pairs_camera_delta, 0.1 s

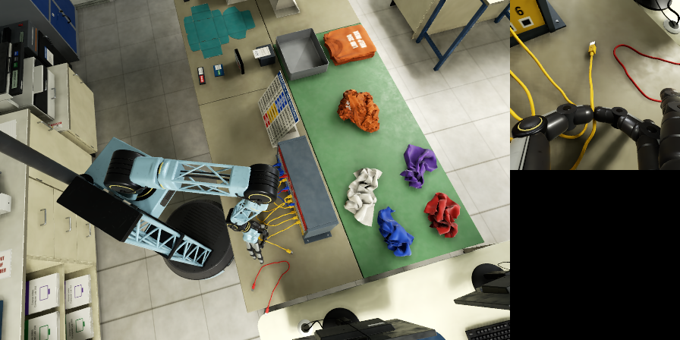R 52 393 1572, 54 56 63, -39 83 -41, 0, tips 0 -14 158, 30 106 171, 0 7 160, -30 93 177. Camera 1659, -5 -37 -93

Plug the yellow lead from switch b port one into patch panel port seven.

position x=-16 y=+2 z=+21 rotation rx=-0.4 ry=-0.5 rz=+0.1 thumb thumb_x=+0 thumb_y=+8 thumb_z=-4 index index_x=+0 index_y=-3 index_z=+1 middle middle_x=+0 middle_y=-12 middle_z=-7 ring ring_x=+0 ring_y=+1 ring_z=-1
